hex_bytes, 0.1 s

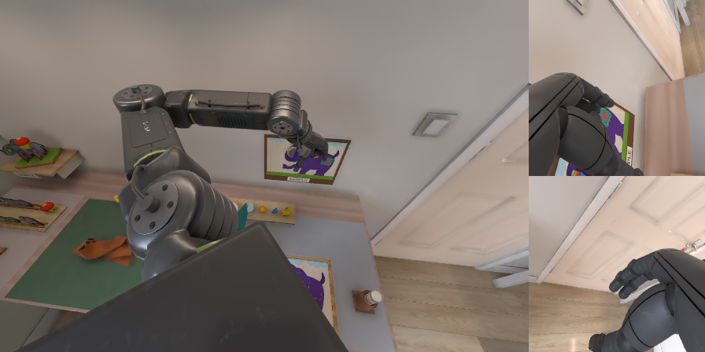R 480 285 -26, 0 100 0, 63 0 78, 47, tips 13 10 105, 20 69 105, 5 70 105, -9 34 55, -18 32 50. L 134 391 390, 0 100 0, -90 0 -43, 60, tips 13 11 103, 13 -88 104, 5 -37 63, -8 -33 56, -18 -32 50. Base. Head 59 49. Camera 743, 0 75 66, 100 0 0

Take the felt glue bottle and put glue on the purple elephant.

88D8198A58117F270F6F280080080080080080080080080080080080080080080074A8B788480080684241B800800800800800800800800800800800800800800800800800800800800
